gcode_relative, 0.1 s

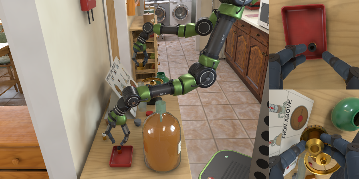R 710 108 232, 0 0 -100, -53 -85 0, 23, tips 0 -21 146, 12 19 146, -12 20 146. L 415 675 70, -9 18 -98, 90 43 0, 29, tips 0 23 145, 12 -22 146, -12 -22 147. Base. Camera -274 1306 777, 60 -68 -43, -77 -63 -7

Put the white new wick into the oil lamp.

T1 G91 G1 X0.0 Y0.0 Z0.0 A0.0 B0.0 C0.0 S8.1
T2 G91 G1 X17.4 Y-9.1 Z3.6 A0.7 B0.2 C-4.0 S29.2
